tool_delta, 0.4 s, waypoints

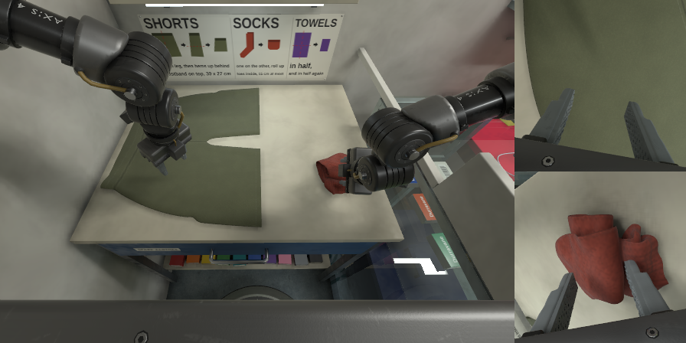R 253 510 363, 4 82 57, -5 57 -82, 52. L -226 458 356, -17 98 12, 59 0 81, 56. Base. Head 0 54. Camera 703, 0 81 58, 100 0 0

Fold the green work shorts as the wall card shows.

R500500462472500502500 L500500500 B500500500 E500500
